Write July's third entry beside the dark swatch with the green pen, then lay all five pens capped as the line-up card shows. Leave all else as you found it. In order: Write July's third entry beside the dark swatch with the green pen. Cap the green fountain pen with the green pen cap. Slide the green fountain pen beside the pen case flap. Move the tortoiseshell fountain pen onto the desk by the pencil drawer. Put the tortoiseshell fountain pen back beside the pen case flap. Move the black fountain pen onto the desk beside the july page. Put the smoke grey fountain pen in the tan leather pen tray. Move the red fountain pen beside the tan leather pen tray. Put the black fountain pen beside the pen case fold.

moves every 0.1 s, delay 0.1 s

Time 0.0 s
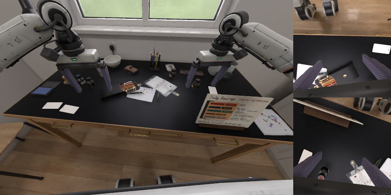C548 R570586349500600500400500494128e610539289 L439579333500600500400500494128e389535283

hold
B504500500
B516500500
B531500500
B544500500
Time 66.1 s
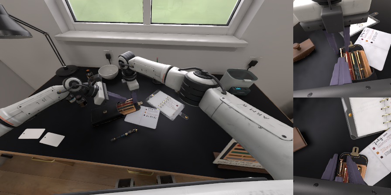C548 R479619353501600501538500408029e535548303 L468613348566570528538500408000e381564266

L514501506
L512500505
L507500502
L502501501
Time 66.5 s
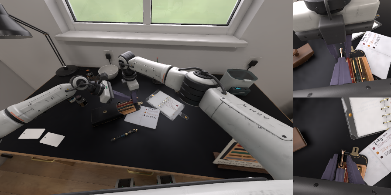C548 R479619353501600501538500408029e535548303 L473613350566570527538500408000e385565270

hold
R500500500500500500471
hold
hold
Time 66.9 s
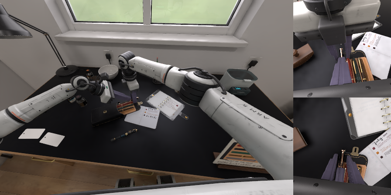C548 R479619353501600501538500408027e535548303 L473613350566570528538500408000e385565270

hold
hold
hold
L495493498
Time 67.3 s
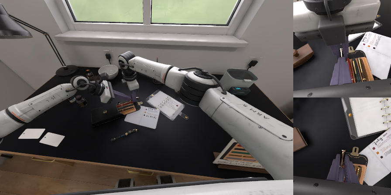C548 R479619353501600501538500408013e535548303 L473613350566570528538500408000e385565270

R502499502 L489485496
R512495505501500497500 L482479492
R520490508502500494500 L476479487
R515484506502500496500 L471483482
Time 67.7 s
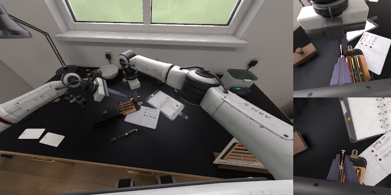C548 R482617354504600502539500408013e536547303 L467607347566570528539500408000e381562267

R507481501 L469488479
R505486489499500503500 L470493477
R508495478497500505500 L474496479
R511500473497500504500 L485499487
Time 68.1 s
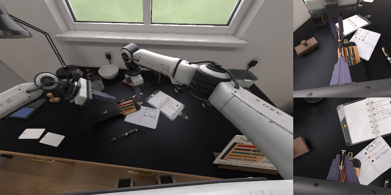C548 R486611352504600503539501408013e542544306 L453602338566570528539501408000e372557256

R511501472
R511503473
R510507475
R506515484
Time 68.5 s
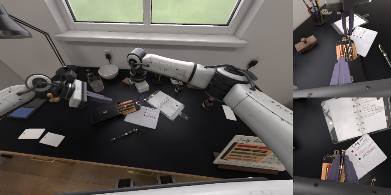C548 R491612340501600501539501408013e557548307 L451602336566570528539500408000e370556252

R499519494 L500500500
R491514496
R485506494
R487503494
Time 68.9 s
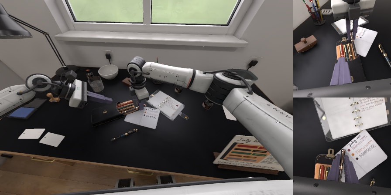C548 R489618336501600500539500408013e558551306 L451602336566570528539500408000e370556252

R493503497501500500510
R497502499500500501509
R499501500
hold
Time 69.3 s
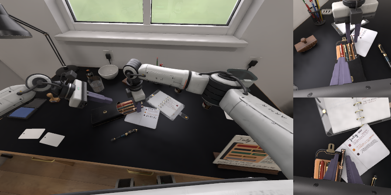C548 R486619335501600501539500408023e555552306 L451602336566570528538500408000e370556252

R503499501
R514493506
R526487511
R529490512
